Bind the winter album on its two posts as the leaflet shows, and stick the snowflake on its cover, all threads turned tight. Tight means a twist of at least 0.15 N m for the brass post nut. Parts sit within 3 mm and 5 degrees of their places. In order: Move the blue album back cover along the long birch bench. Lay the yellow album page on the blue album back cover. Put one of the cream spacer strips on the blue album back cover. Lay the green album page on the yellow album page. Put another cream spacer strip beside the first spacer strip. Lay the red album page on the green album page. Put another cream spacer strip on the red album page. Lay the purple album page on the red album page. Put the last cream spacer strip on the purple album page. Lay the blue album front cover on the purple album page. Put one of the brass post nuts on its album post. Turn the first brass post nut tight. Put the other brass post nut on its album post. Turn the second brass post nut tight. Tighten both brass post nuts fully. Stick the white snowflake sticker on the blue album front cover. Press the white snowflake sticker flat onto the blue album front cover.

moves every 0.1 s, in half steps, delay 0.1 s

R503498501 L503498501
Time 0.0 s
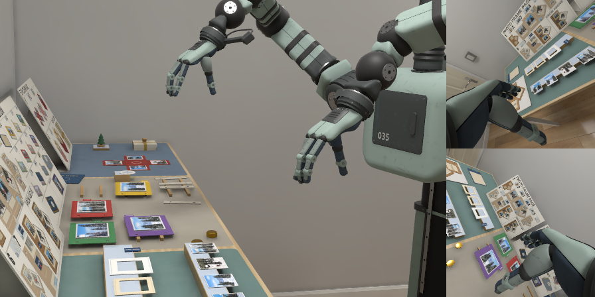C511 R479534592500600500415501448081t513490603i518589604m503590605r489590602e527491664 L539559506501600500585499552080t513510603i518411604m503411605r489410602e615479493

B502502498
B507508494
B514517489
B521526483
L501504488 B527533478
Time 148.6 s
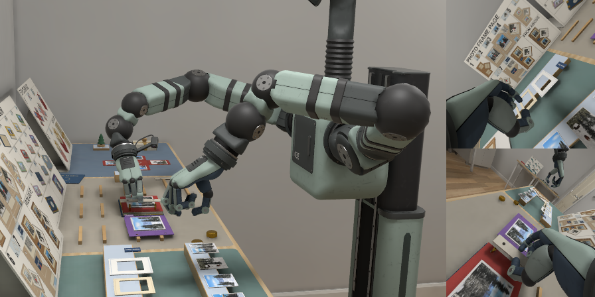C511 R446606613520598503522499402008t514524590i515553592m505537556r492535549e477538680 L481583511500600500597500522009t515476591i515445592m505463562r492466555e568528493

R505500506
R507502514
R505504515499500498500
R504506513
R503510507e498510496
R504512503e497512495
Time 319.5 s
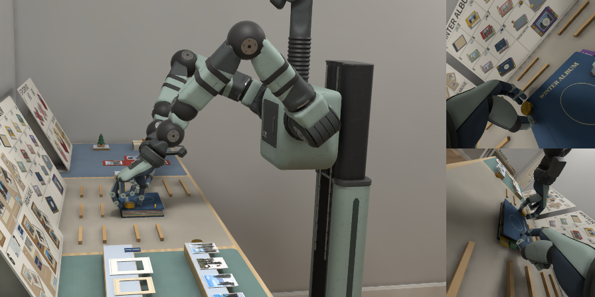C511 R442612656493597478472477407000t528566579i524592602m505534554r492531549e464527744 L440607613500600500596500530033t513484604i520438605m505438605r491466555e508504612

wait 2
Lt500496500i500503500m500504500
Lt500493500i500507500m500508500
Ri499488503 Lt500490500i500510500m500510500
Li500505500m500506500
Lt500501500i500505500m500501500
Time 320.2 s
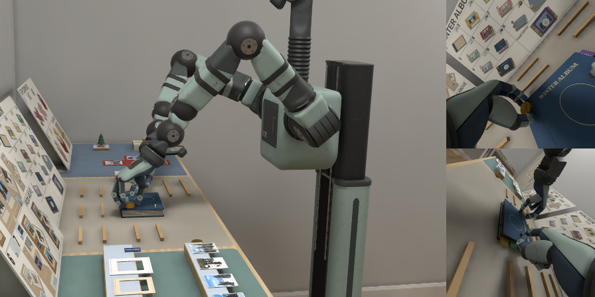C511 R442612656493597478472477407000t528566579i524592602m505534554r492531549e464527744 L440607613500600500596500530020t513478605i520446605m506445606r491466555e508504612

Lt500495498i499502499m500504498
Ri498489503 Lt501485495i499506498m499509496r500500498
Lt502475491i498510496m499513494
L500500500500510500500t502474490i498511496m499513494r500500497
L500500500500526500500t502475491e509508467
L500498500500538500500r500500498
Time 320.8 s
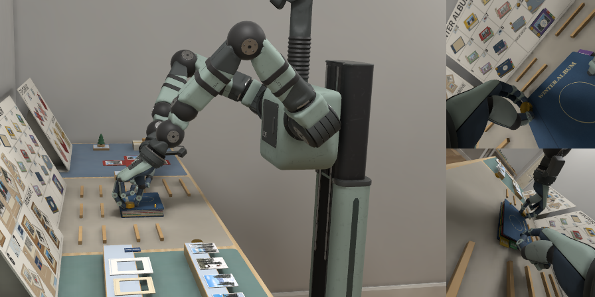C511 R442612656494597478472477407000t528566579i524592602m505534554r492531549e464527744 L440607613500600500598500521017t514477604i519447605m504447605r491466552e509505609

L500498500500542500500t501479493i499509497m500510496r500500498
L500498500500542500500t499477491i499511496m500511495r500500498
L500498500500542500500t498476490i499512496r500500498
L501498502501538502500t496476491r500499498
L500498500501526502500t495476491r500499498
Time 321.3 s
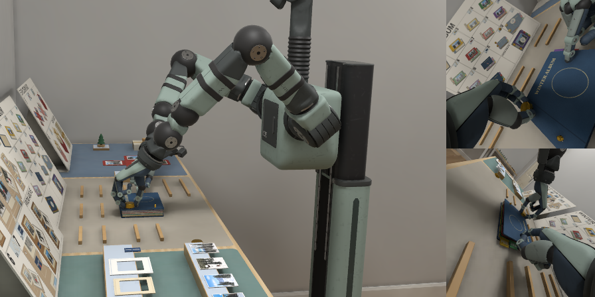C511 R442612656493597478472477407000t528566579i524592602m505534554r492531549e464527744 L440607613500600500599500485015t518476604i520448605m504448605r491466549e512507600

L500498500500518500500
L500500500500514500500
L501500497500514500500t493477491r500499499
Ri499489503 L501498497500514500500
L501498497498514501500t491477490m501511495r500499499
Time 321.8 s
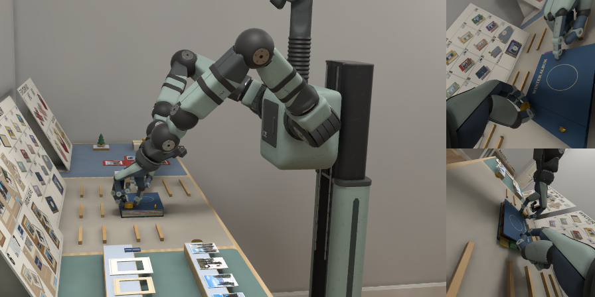C511 R442612656493597478472477407000t528566579i524592602m505534554r492531549e464527744 L440607613500600500596500471015t518475604i520448605m504448605r491465548e513509598

L501500497498514501500
L501498497500514500500
L501498497500514500500t490477491
L500500500500496500500
hold
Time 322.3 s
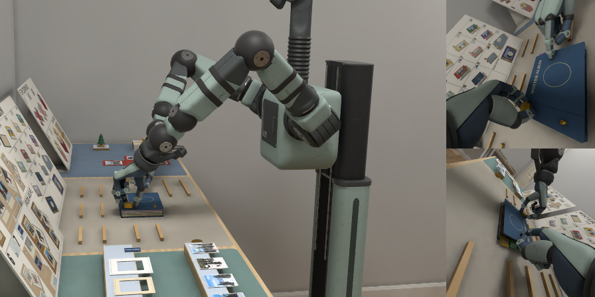C511 R442612656493597478472477407000t528566579i524592602m505534554r492531549e464527744 L440608613500600500593500463015t517475604i520448605m504447605r491464547e512509597

Lt490477491i498510497
hold
hold
L501500497498508501500
L501500497498514501500
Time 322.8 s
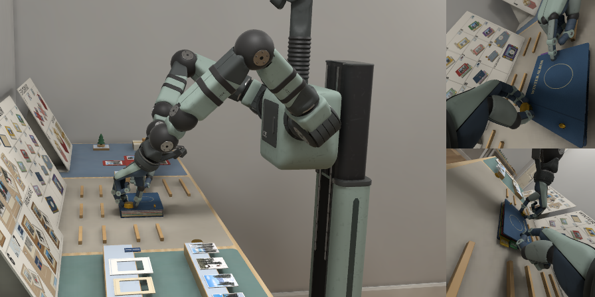C511 R442612656493597478472477407000t528566579i524592602m505534554r492531549e463527744 L440607613500600500593500464016t515476604i519448605m504447605r491464547e512509597

L501500497500512500500
Lt491477490
hold
Ri498489504
hold
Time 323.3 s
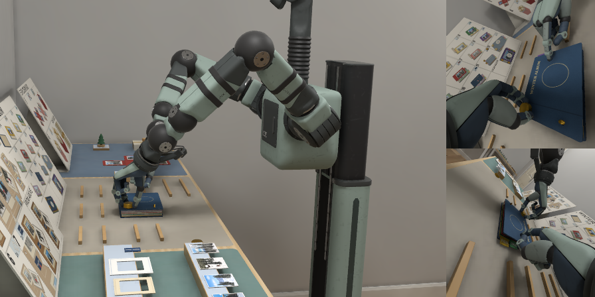C511 R442612656493597478472477407000t528566579i524593602m505534554r492531549e463527744 L440607613499600500591501459016t512475604i519448605m505445606r491464547e512510597

Ri498488504 L500500500
Ri498488504
hold
Ri498488503
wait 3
Ri499488503
Lt496480493i499508497
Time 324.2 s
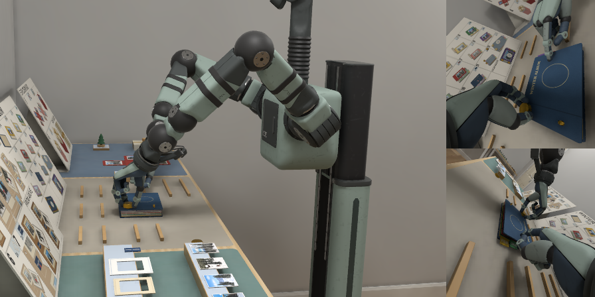C511 R442612656493597478472477407000t528566579i524593602m505534554r492531549e463527744 L440607614499600500591501459016t510476604i519449605m505445606r491464547e512510597

Lt498491497i500503499m500506498
Lt501500500i500499500m500501500
Lt501500500m500499500
Lt500501500i500499500
Ri498488504 Li500499500m500499500
L501500502t499502500i500498500m500498500
Lt499505500i499493500m500495500r500501501
Ri499487504 Lt500507500i499490500m500493499r500501504
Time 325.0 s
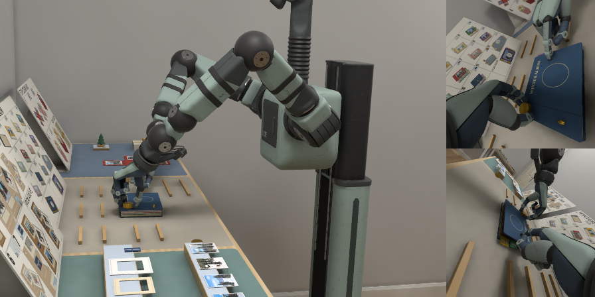C511 R442612656493597478472477407000t528566579i524593602m505534554r492531549e464527744 L440608613500600500591500459024t512479604i520444605m505441606r491464547e512510597

Lt501504500i500493500m500496499r500502505
Li501497500r500501505
Li501500500r500501504
L501498502500498500500r500500503
L502498499500468500500
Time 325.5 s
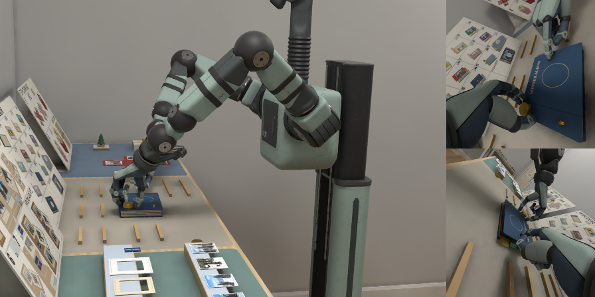C511 R442612656493597478472477407000t528566579i524592602m505534554r492531549e464527744 L440608613500600500591500459033t512484604i520438605m505437605r491466554e512510597

L502500499500426500500m501500500
L502500499500398500500r500500501
Ri498488503 L501500502500390500500
L499498503500390500500
L501500502500390500500
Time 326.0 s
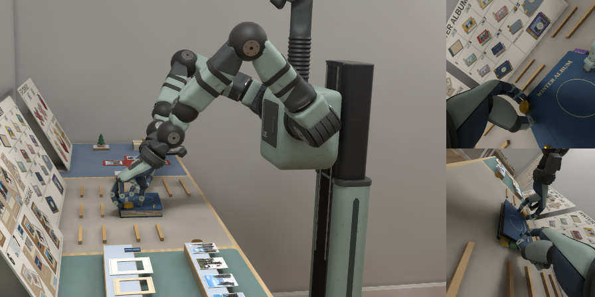C511 R442612656493597478472477407000t528566579i524592602m505534554r492531549e464527744 L440608613500600500591500541033t512484604i520438605m506437605r491466556e507504614

L501498502500420500500
L501498502500462500500
hold
hold
L499502498
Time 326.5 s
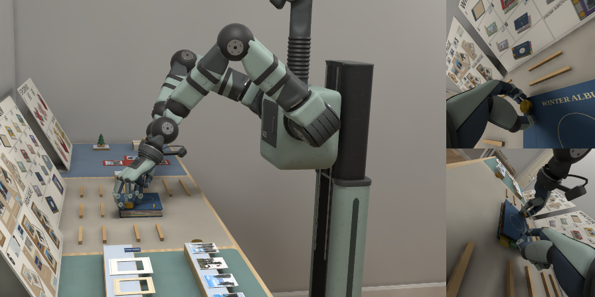C511 R442612656493597478472477407000t528566579i524592602m505534554r492531549e464527744 L440607613500600500571500570033t512484604i520438605m506437605r491466556e502506623

L496502495t500498500i500501500m500501500
Ri499487503 Lt500495500i500505500m500505500
Lt500492500i500508500m500508500
Lt500490500i500510500m500510500
Lt500497500i500501500m500501500
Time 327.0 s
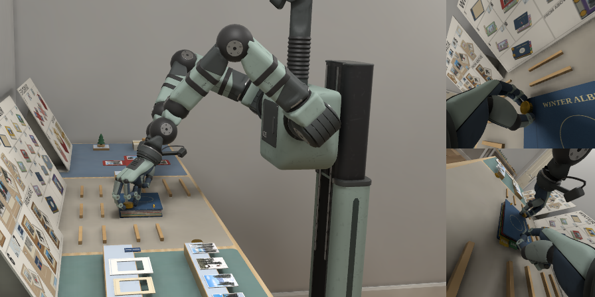C511 R442612656493597478472477407000t528566579i524592602m505534554r492531549e464527744 L439608612500600500571500570021t513478605i520445605m506445605r491466556e502506623

Lt501490497i499502499m499502498r500500498
Lt502481493i498507497m499506496
Lt502477491i498510496m499509496r500500497
L499498498498502501500t502479492
R501514506i498486504 L499498498498516501500t502478492i499512497m500510497r500500498
L499498498498532501500i499512497r500500498
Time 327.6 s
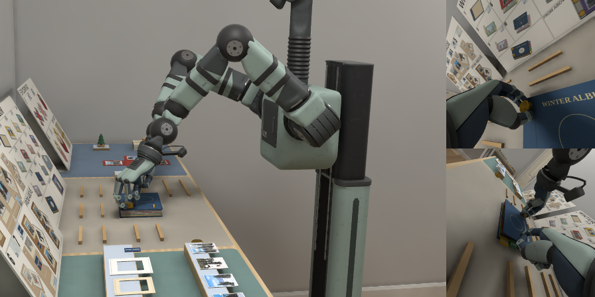C511 R442612656493597478472477407000t528566579i524592602m505534554r492531549e463527744 L439608613500600500573500569017t513475604i519445604m504446604r491466552e502506623

L499498498500542500500r500500498
R503514505 L499498498500544500500t500477491r500500498
L500498500500544500500
L500498500500542500500t496477491m500507497r500499498
Ri499487504 L501498502501542502500
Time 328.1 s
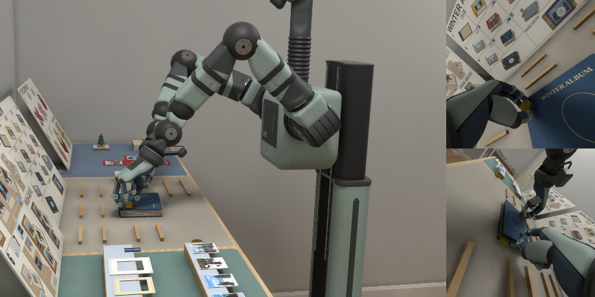C511 R442612656493597478472477407000t528566579i524592602m505534554r492531549e463527744 L439608612500600499593500538016t515475604i520444606m505448604r491466550e507505613

L499498503501542502500t497478491i498515495r500499498
Ri499488504 L499498503500544500500
R502514508 L501498502500544500500
L501498502500544500500t496479492m501507497r500499499
Ri499489503 L501498502500544500500
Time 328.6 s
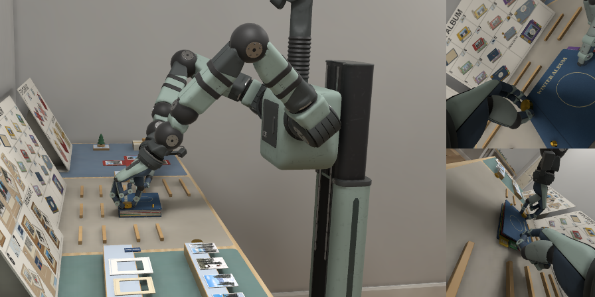C511 R442612656493597478471477407000t528566579i524592603m505534554r492531549e464527744 L439608612500600500600500501016t516474604i520444606m504448604r491465547e511506603

L503498501500542500500
R503512507 L502498504500542500500
L503498505499544498500
L503498505500544500500t505481493i498518494m500505499
Ri499490502 L503498505500544500500t509482494i499514496m500505499
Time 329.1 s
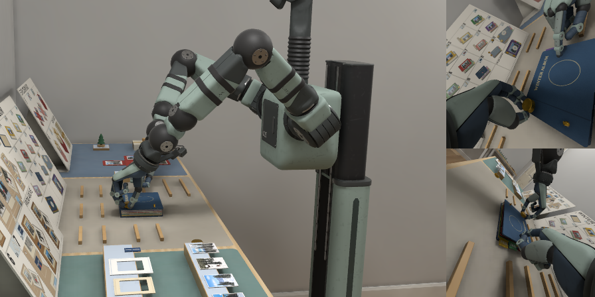C511 R442611656493597478471477407000t528566579i524590603m505534554r492531549e464527745 L439608612500600499593500463002t506466601i519448605m505454602r491464547e512510598

L504500503499542498500t508487495m499505498
R500512504i498491502 L502502499499542498500m499508497
Ri498492502 L504500498500542500500t503495498i499504499m499507497
L504500500500542500500t500515506i501494503m501497502r500502506
Ri497492502 L504502500499540498500i501493503
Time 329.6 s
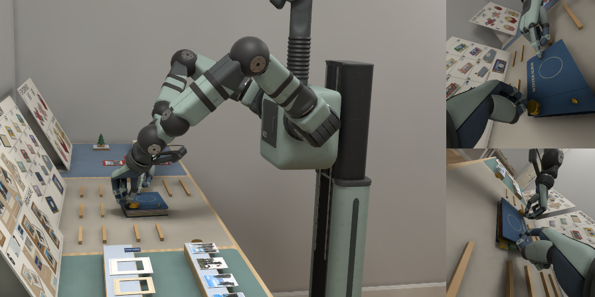C511 R442611656494597478472477407000t528566579i525590602m505534554r492531549e464527745 L439607612499600500572500431000t512457599i519454604m504454603r491464547e509514595

L504504500499526498500i501494502
Lt501512504i500498501r500500504
Ri497493503 Lt501513503i500501499
L502500499500500500500t502515503
Lt502516503
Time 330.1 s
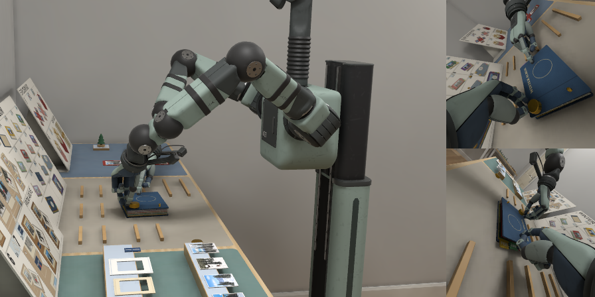C511 R442612657494597478472477407000t528566579i525592602m505534554r492531549e464527744 L439607613499600500560500420004t512466603i520449606m506450605r491466555e508516595

R500510504 Lt502510502
hold
Ri498493502 Lt501499500
Lt500496499i500498500m500498500
Ri498494502 L501488502t499498499i500495500m500494500
L501476502t499503499i500492500m500491500
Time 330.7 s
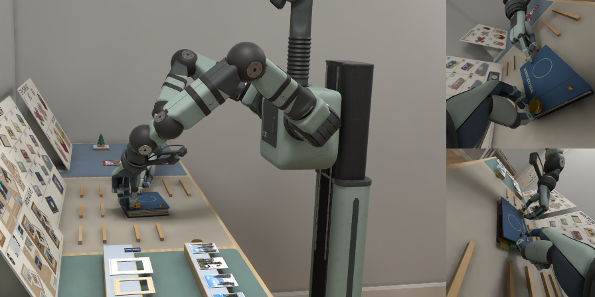C511 R442611656494597478472477407000t528566579i524591602m505534554r492531549e464527744 L439607613499600500560501420016t513477605i520449605m506449605r491466555e508516595

L501466502500498500500t500508499i500490500m500490500
Ri498494501 L501464502500494500500t500508499i500491500m500491500
L501472502500484500500t500505500
L500486500500476500500
Ri498493502 L502498499500468500500
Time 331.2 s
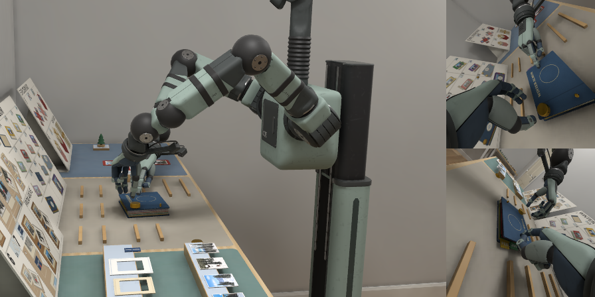C511 R442612656494597479472478407000t528566579i524592601m505534554r492531549e464527744 L439599613499600500566501425036t512485604i520437605m506436605r491466555e512510596

R500512504 L501500502500462500500
L501498502500460500500
L501498502500462500500
L500498500500462500500
Ri499493503 L500500500500460500500
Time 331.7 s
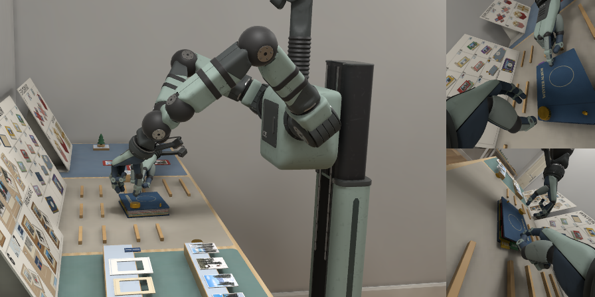C511 R442612656494597478472477407000t528566579i524592601m505534554r492531549e464527744 L439599613499600499587500451037t512485604i520436605m506436605r491466555e515506599

L501498502500460500500
Ri499492503 L501500502500460500500
L501500502500460500500
L500500500500462500500
L500498500500462500500
